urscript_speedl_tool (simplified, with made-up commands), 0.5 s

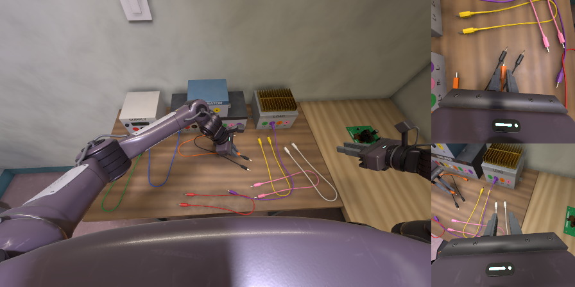R 434 488 285, -34 70 63, 88 0 47, 24. L 84 644 350, 50 87 -6, -13 0 -99, 12. Base. Camera 1475, 0 85 53, 100 0 0

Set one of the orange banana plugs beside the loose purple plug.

right: speedl(in_tool([0.000, 0.000, 0.000, 0.00, 0.00, 0.00]), a=5)
right: rq_move(199)
left: speedl(in_tool([-0.057, 0.157, -0.001, -0.27, 0.01, 0.43]), a=5)
left: rq_move(255)
set_base([0.000, 0.000, 0.000])
